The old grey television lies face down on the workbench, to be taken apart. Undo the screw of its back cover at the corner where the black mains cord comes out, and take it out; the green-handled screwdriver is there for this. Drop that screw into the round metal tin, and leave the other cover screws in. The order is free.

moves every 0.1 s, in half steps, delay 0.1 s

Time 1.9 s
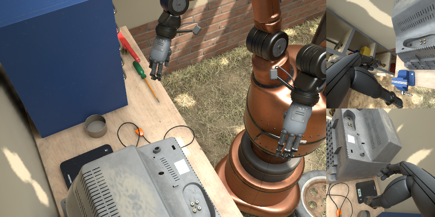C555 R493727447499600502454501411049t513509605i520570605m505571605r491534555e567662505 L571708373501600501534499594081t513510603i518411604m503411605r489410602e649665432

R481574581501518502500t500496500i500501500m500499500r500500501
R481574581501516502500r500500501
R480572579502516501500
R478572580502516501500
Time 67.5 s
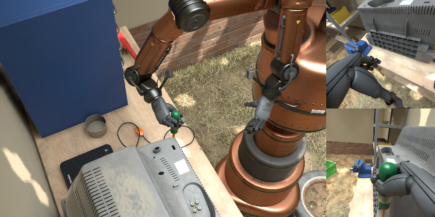C555 R509763419568568471476484404000t529544597i519541601m505541603r492536545e513669459 L566768427461589522506479598081t513510603i518411604m503411605r489410602e596651469

R506500486499602498500e496456547
R504500486499594496500e497476530
R500500487499590496500e501494504
R496500487498590499500e506508477
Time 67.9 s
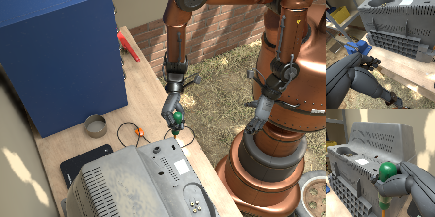C555 R509763415532567433418484445000t528544597i519541601m505541603r492536545e513663465 L566768427461589522506479598081t513510603i518411604m503411605r489410602e596651469

R495500485498590499500
R494500487498588499500
R491502490498590499500
R489502491498592499500
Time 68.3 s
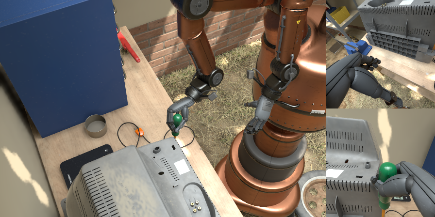C555 R506763413490568427401484500000t528544597i519541601m505541603r492536545e514665459 L566768427461589522506479598081t513510603i518411604m503411605r489410602e596651469

R488500493498596499500
R486500494496600501500
R485500498496606501500
R488504502498598501500
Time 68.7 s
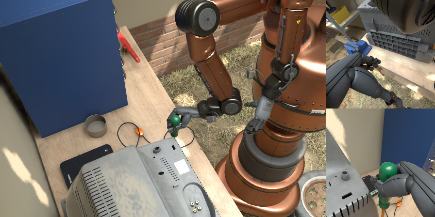C555 R501763413444568452426484565000t528544597i519541601m505541603r492536546e518673447 L567768427460589522506479598081t513510603i518411604m503411605r489410602e596651469

R494514500498558501500
R500520500498508501500t493524484i498494497e498528499
R504522499498454501500
R503522497498418501500e485484527
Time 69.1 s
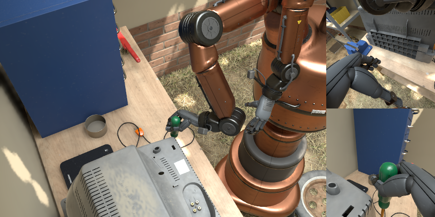C555 R500763413433568469445484582000t528544597i519541600m505541603r492537546e520679443 L567768427460589522506479598081t513510603i518411604m503411605r489410602e596651469

R506520498498404501500e481480539
R510520499498402499500e478478546
R512520498496402499500
R513520500496402499500
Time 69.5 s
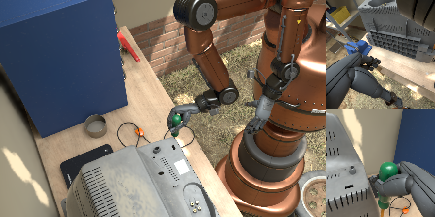C555 R504763412468568434405483528000t529544597i519541600m505541603r491536545e517671451 L567768427460589522506479598081t513510603i518411604m503411605r489410602e596652469

R514520504497402497500
R512518507496402495500
R512518511496404495500
R508518514496404495500
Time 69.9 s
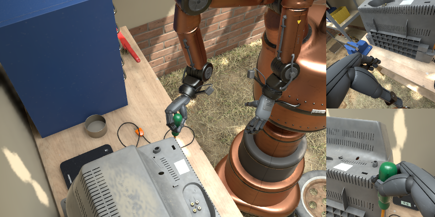C555 R508763414523569431413483454000t529544597i519541600m505541603r491536544e513663464 L567768427460589522506479598081t513510603i518411604m503411605r489410602e596652469

R507518515498402494500e489526512
R505518515501400496500e493540485
R505520515501398496500e495560468
R501518518503396495500
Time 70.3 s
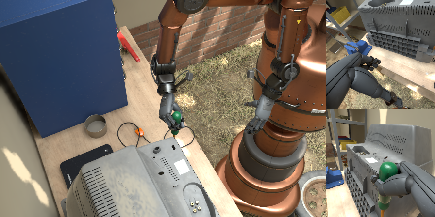C555 R509763418562569462464482408000t530545597i519541600m505541603r491536544e512668463 L567768427460589522506479598081t513510603i518411604m503411605r489410602e596652469

R498518520505394494500
R496518516505394494500
R496518516505402496500
R498518513505412496500
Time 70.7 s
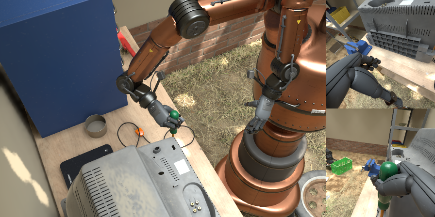C555 R508763422571569513534483407000t530545597i519541600m505541603r491536544e514684453 L567768427460589522506479598081t513510603i518411604m503411605r489410602e596652469

R497518511506422498500
R498518509506446498500
R502518508
Rt490522485i498493496m498485489
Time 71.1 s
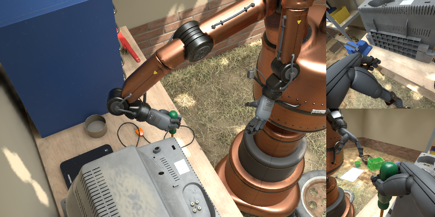C555 R506763423562569538564483425000t530545597i519541600m505541603r491536544e517699449 L567768427460589522506479598081t513510603i518411604m503411605r489410602e596652469

R505518509506494498500
R504518507
hold
hold
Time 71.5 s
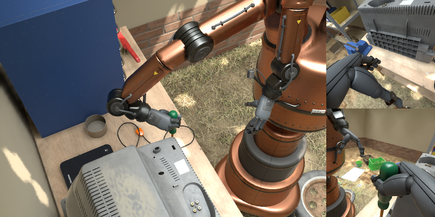C555 R506763423561569538565483426000t529545596i518541600m506541603r491536544e517699449 L567768427460589522506479598081t513510603i518411604m503411605r489410602e596651469

R504510507
R504502507508498498500
R506500505505522496500
R509502502505552496500
